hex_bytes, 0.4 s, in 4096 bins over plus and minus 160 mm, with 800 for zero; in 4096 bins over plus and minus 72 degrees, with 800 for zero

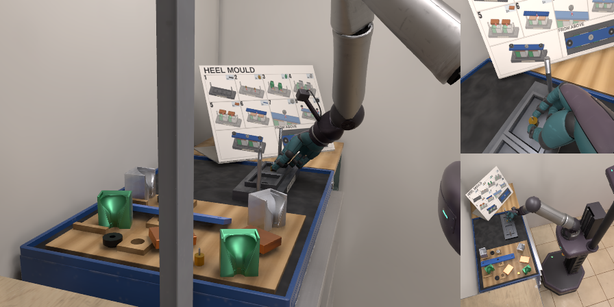R 126 316 1113, -68 73 -6, 6 14 99, 4, tips 15 34 124, 15 61 125, 7 44 66, -10 42 58, -21 41 53. Base. Camera 357, 1 25 97, 100 -3 0

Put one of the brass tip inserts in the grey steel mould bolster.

7F7829811806800805FFF8048227F68047EE7F98018007F18008008007F97FF7FB800800800
